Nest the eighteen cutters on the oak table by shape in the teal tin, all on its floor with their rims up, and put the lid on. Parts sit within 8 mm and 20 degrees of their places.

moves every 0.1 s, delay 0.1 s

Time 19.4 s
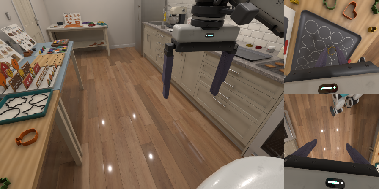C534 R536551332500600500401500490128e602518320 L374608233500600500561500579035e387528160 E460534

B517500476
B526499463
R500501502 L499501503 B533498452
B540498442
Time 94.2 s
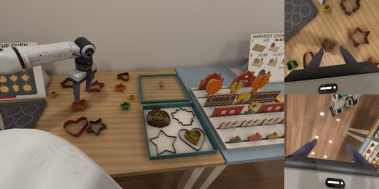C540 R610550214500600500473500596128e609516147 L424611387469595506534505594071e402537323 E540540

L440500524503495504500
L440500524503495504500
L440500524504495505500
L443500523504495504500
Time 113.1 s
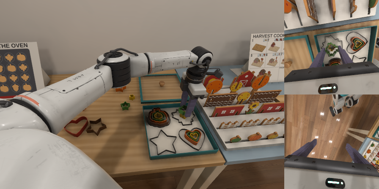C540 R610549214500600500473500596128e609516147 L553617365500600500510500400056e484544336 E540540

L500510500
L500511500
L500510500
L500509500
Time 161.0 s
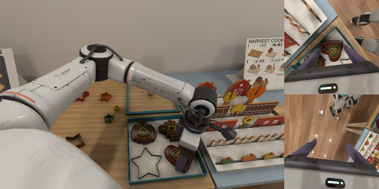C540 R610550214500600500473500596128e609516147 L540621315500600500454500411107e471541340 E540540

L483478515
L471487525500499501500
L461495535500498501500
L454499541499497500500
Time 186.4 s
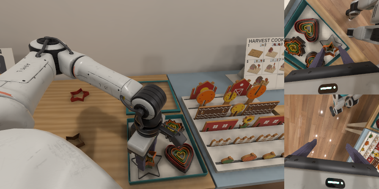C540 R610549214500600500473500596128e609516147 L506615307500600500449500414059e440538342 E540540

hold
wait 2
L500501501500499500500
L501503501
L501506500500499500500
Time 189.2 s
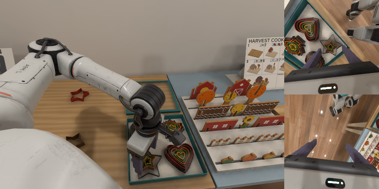C540 R610549214500600500473500596128e609516147 L505614308500600501451501413089e439538341 E540540

L459491512499496500500
L447497516500495500500
L441500518500495501500
L440501518500495501500
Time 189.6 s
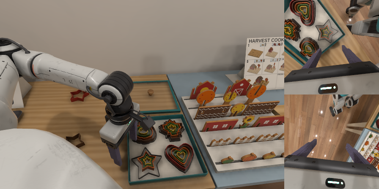C540 R610549214500600500473500596128e609516147 L486610314501600500456500410089e416536333 E540540

L440501518500495501500
L440500518500495501500e447498437
Re501501501 L439500518500495501500e458501435
L440500518500495501500e468501438
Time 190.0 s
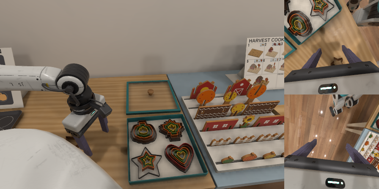C540 R610549214500600500473500596128e609516147 L459610322501600500463500407089e388534308 E540540

L446501516500495501500e479499449
L453501514500496501500e487499460
L468500510501497501500e494499476
L483502505e498498490
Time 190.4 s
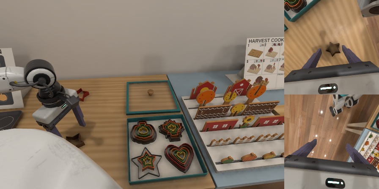C540 R610549214500600500473500596128e610516148 L437610328501600499469500405089e378535284 E540540

L494509502e499498499
L499515501e500499504
L500514501e501500506
L499510500e501500503
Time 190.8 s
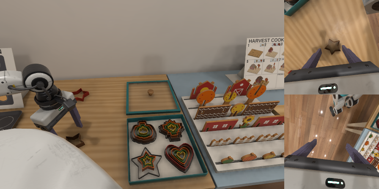C540 R610549214500600500473500596128e610516148 L434615329501600500470500405089e377534281 E540540

L500505500e500501501
Re498496499
hold
hold
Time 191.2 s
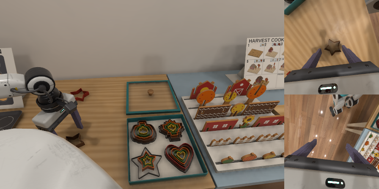C540 R610549214500600500473500596128e609516147 L434617329500600500470500405089e377534282 E540540

hold
L499504500
L498508500
L499511501
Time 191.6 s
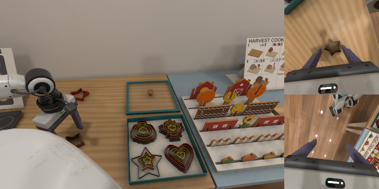C540 R610549214500600500473500596128e609515147 L434618329500600500470500405089e377534282 E540540

L500513500
L500512500
L499509500
L500506500
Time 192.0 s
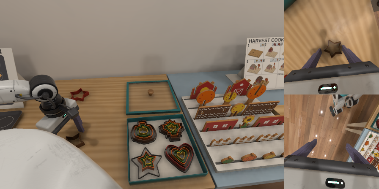C540 R610549214500600500473500596128e609516147 L434623329500600500470500405089e378533284 E540540

L500504500
hold
hold
hold
L500500500500500501478
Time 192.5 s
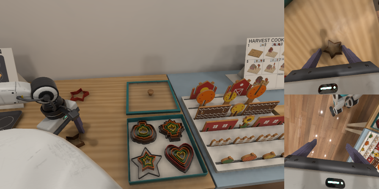C540 R610549214500600500473500596128e609516147 L434625329500600500470500405089e378533285 E540540

hold
hold
hold
hold
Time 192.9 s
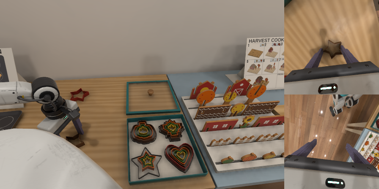C540 R610549214500600500473500596128e609516147 L434625329499600500470500405074e378533285 E540540

hold
L500497500
L500493500500500500492
L501485500e498503494
L501475500500499500500e497504492
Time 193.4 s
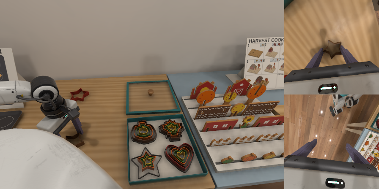C540 R610549214500600500473500596128e609516147 L434623329500600500470500405074e378533285 E540540

L507470498499498500500e498502498
L519472495499497500500e502503510
L534481491500495500500
L549491488500492500500
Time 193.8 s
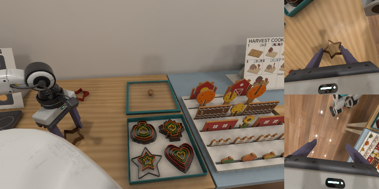C540 R610549214500600500473500596128e609516147 L438611328500600500473500404074e378535284 E540540

L557498486499491500500
L561500485499491499500
L562500484500490499500
L561500484500490499500
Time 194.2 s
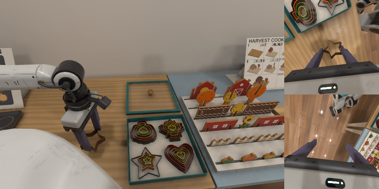C540 R610549214500600500473500596128e609515147 L461609322499600500485499401074e388534308 E540540

L561500484500490499500
Re500500500 L562500484500490499500e570498548
L559500485500491499500e570496537
L553501487500491499500e563498525
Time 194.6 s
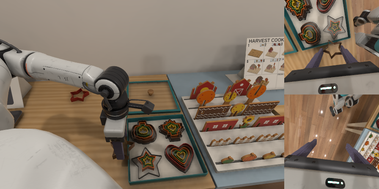C540 R610549214500600500473500596128e609515147 L488609315499600500501500400074e417535334 E540540

L540506489499493499500
L523513494499496499500
L510515498
L503512500
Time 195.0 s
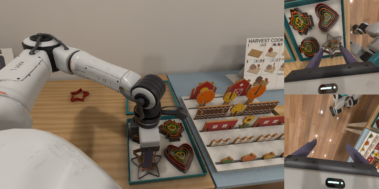C540 R610549214500600500473500596128e609516147 L506612310499600499510499401074e438536341 E540540

L501507500
hold
hold
hold
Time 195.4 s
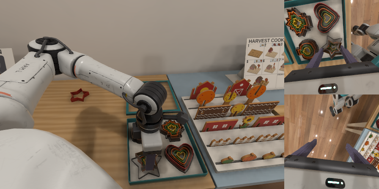C540 R610549214500600500473500596128e609516147 L507616310500600499511499401074e439538341 E540540

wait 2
L499502501501500500500
L499504501
L499506500501500499500
L500508500
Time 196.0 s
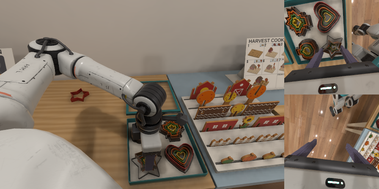C540 R610549214500600500473500596128e609516147 L507617311500600500511500401074e439538341 E540540

L500510500
L501511500
L500511500
L500509500
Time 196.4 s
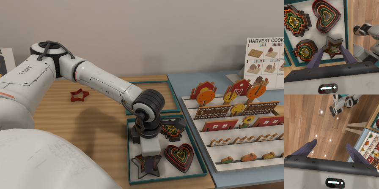C540 R610549214500600500473500596128e609516147 L507621310500600501511501401074e439540341 E540540

L500507500
L500505500
hold
hold
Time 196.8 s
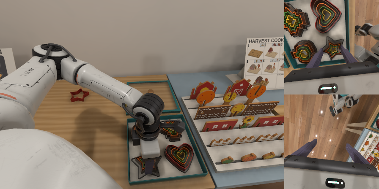C540 R610549214500600500473500596128e609516147 L507624311500600500511500401074e439541341 E540540

L500500500
hold
hold
hold
L500500500500500500530
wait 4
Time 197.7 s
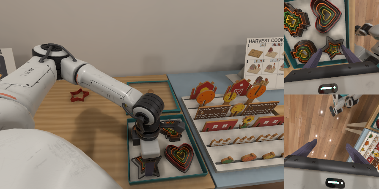C540 R610549214500600500473500596128e609516147 L507624311500600500511500401097e439541341 E540540

hold
L500498500
L500494500
L500487500
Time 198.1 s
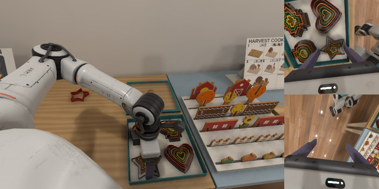C540 R610549214500600500473500596128e609516147 L507623311500600501511500401104e439541341 E540540

L499476501500499500500
L494471506500496500500
L484477516500490500500
L472487528500484501500
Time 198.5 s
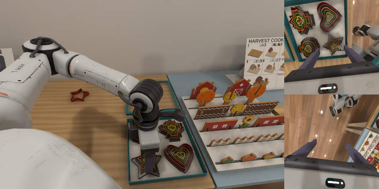C540 R610549214500600500473500596128e609516147 L505613313501600501515501401104e436537341 E540540

L461495539499478501500
L455499546499474500500
L452500548500473500500
L452500548501472501500
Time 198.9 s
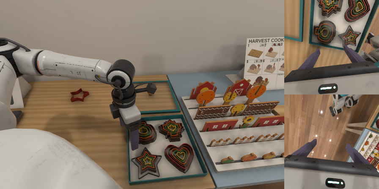C540 R610549214500600500473500596128e609516147 L487611330501600500549499413104e415536333 E540540

L453500548501472501500
L453501549500473501500
L452501549500473501500
L453500548501472500500
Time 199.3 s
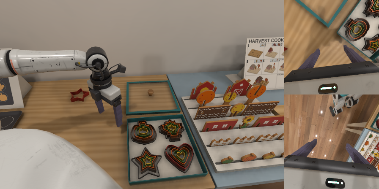C540 R610549214500600500473500596128e609516147 L466611352500600499580499440104e399535321 E540540

L453500548501472501500
L453500549501473501500
L453500549501473501500
L453500549501472501500
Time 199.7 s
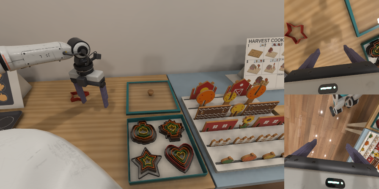C540 R610549214500600500473500596128e609516147 L445611373501600499598499479104e395534317 E540540

L454500549501472501500
L455500548501473501500
Re500500501 L458501544501476501500e522500520
L466501536501480501500
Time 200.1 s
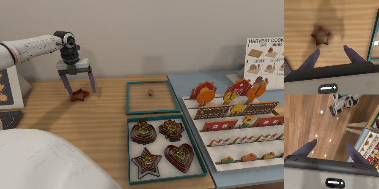C540 R610549214500600500473500596128e609516147 L424611394501600499598499521104e400535322 E540540

L480499524502487501500
L491504512501494501500
L498511506
L500515502
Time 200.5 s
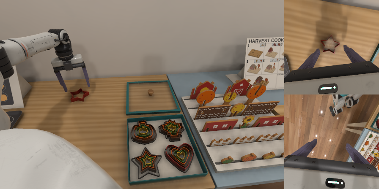C540 R610549214500600500473500596128e609516147 L415612403501600499593499538104e408535329 E540540

L500514501
L501509501
L501504500
hold
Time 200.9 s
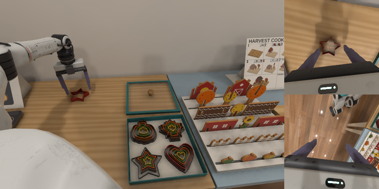C540 R610549214500600500473500596128e609516147 L416617403500600500593500537104e410537329 E540540

hold
L500504501
L500508502500499501500
L500511502
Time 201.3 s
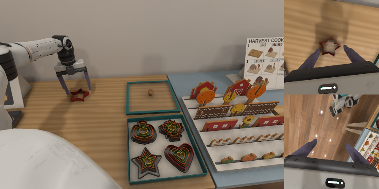C540 R610549214500600500473500596128e609516147 L416618403500600500593500538104e410537330 E540540

L500512501500500500500
L500511500
L500509500
L500506500
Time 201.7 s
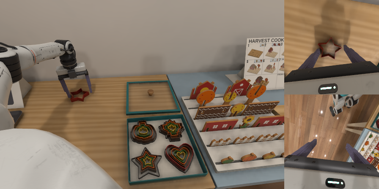C540 R610549214500600500473500596128e609516147 L415623404500600500592500538104e412539331 E540540

L500504500
L500502500
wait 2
L500500500500500500478
hold
